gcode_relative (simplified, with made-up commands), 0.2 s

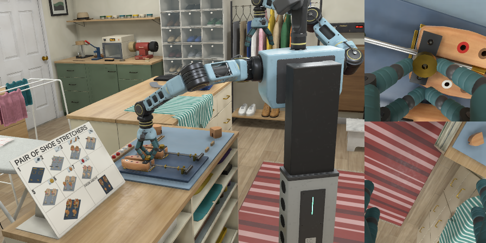R 468 62 1375, 0 0 -100, 0 100 0, 112, tips 19 -66 131, 19 66 131, -19 66 131, -19 -66 131. L 57 679 959, 0 1 -100, 21 98 0, 21, tips 19 18 130, 19 -19 131, -19 -6 127, -19 6 127. Base. Camera -1479 617 1605, 95 -6 -31, -8 -100 -5

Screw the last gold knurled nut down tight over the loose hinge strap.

T2 G91 G1 X-4.9 Y-5.8 Z-0.2 A-0.2 B-0.3 C-22.5 S5.7
T2 M100 (thumb) 0.1 4.4 2.1
T2 M100 (index) 0.0 -6.9 2.6
T2 M100 (middle) 0.0 -6.5 2.7
T2 M100 (ring) 0.0 6.9 2.7
